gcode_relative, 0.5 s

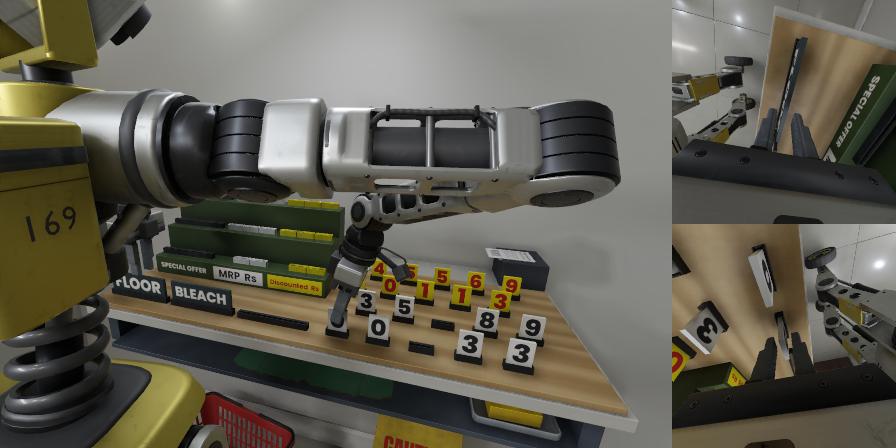R 250 -299 64, 4 26 -97, -98 18 0, 22. L 329 157 93, 0 0 -100, 98 -17 0, 22. Base. Camera -298 -344 399, 96 10 -28, 11 -99 2

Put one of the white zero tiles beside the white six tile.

T1 G91 G1 X0.1 Y0.0 Z6.6 A0.0 B0.0 C0.0 S0.0
